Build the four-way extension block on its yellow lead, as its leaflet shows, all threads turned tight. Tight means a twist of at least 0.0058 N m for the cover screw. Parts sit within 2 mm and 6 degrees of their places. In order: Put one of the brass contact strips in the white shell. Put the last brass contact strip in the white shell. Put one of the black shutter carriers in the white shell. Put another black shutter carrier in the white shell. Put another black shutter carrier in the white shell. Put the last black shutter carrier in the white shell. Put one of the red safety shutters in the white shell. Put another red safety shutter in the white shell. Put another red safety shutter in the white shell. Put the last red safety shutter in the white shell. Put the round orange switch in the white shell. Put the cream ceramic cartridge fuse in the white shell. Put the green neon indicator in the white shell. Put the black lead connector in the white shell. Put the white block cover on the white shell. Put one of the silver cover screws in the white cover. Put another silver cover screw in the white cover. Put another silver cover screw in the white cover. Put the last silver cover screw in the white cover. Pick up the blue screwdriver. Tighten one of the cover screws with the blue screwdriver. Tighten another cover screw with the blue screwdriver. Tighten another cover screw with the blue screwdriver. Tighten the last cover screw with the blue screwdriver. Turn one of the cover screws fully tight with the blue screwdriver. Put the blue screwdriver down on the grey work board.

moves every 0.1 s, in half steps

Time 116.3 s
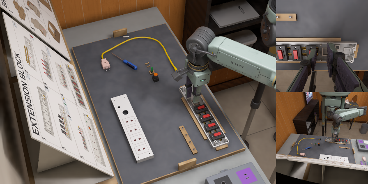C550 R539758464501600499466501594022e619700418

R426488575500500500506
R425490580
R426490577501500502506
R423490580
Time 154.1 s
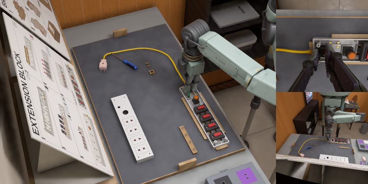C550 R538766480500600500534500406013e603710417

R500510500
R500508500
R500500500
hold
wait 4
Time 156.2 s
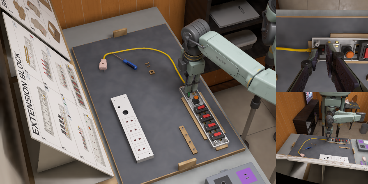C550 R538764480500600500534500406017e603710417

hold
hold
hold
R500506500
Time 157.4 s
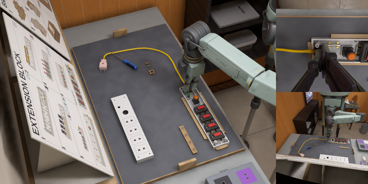C550 R538766480499600500534501406000e604711417

hold
R500508500
R499488498499498498509
R488460489499488498500
R472438480500476500517
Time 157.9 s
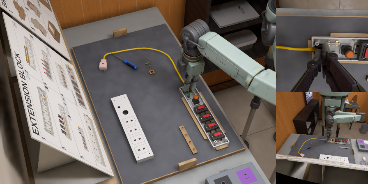C550 R537763479500600500538500407003e603709417

R449452462500458500500
R431480449500442500518
R419496440500432500500
R419500440500430500521
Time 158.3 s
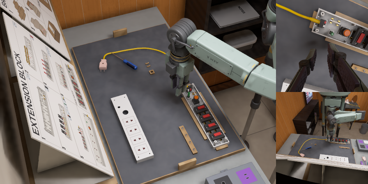C550 R525756470500600501569500427027e599704419

R419500438498430501500
R421500440498430501517
R421500440498430501500
R421498440499432503521
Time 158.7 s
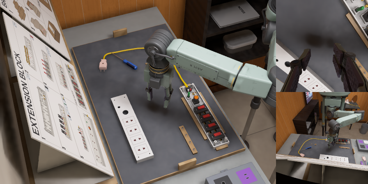C550 R508756457501600501596499470052e590701421

R419498440499432503500
R419500440499430503516
R425508445498434501500
R433516451498442501500
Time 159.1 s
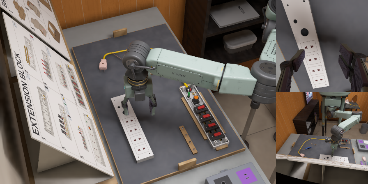C550 R492756445501600501598499519076e579701426

R458528470499464503500
R480534485499484503500
R497524497
R500510500
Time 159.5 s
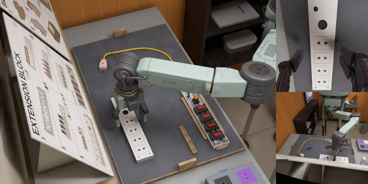C550 R486762441500600500594500535076e575704427

hold
hold
R500516500
R501530497500502500500
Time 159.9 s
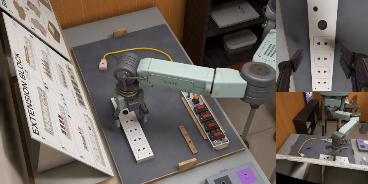C550 R486763441500600500594500535076e575704427

R501538497
R500532500
R501520502
hold
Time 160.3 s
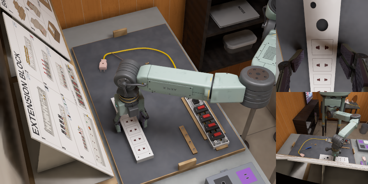C550 R486769441500600500594500534076e575707426

hold
R499500498500500500475
hold
R500500500
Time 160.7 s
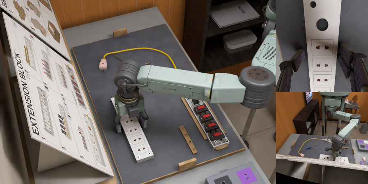C550 R486770440500600500594500534070e575707426

hold
hold
hold
hold
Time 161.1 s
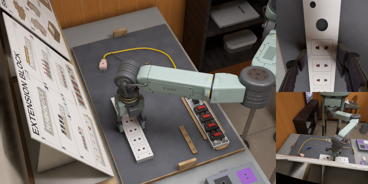C550 R486770441500600500594500534057e575707426

hold
R500500500500500500490
hold
hold
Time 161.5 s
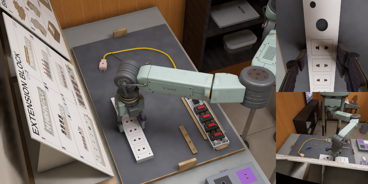C550 R486770441500600500594500534057e575707426

hold
hold
R500484500
R502464499
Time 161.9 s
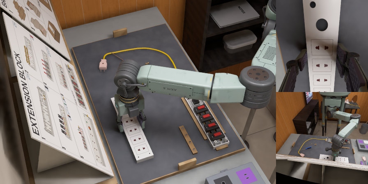C550 R486769441500600500594500534057e575707426

R509440501
R523430505
R554442510
R583466515
